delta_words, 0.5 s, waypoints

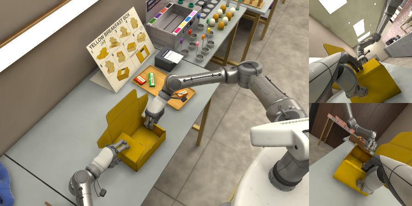R -6 1117 748, -18 96 -20, -64 -27 -72, 4, tips 18 44 131, 25 64 135, 7 65 136, -11 46 60. L -138 1082 578, 45 69 56, -39 72 -57, 56, tips 13 -15 134, 26 -87 136, 7 -88 135, -11 -43 72. Base. Camera 1969, 0 78 62, 100 0 0

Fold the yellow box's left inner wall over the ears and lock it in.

R right 1 down 9 near 1 tipright 1 close 4t500510496i498491497m500492496r500500501 L right 8 down 21 away 11 tipnear 10 tipleft 8 close 1t500500500i500499500m501500500r499500500 B500500500
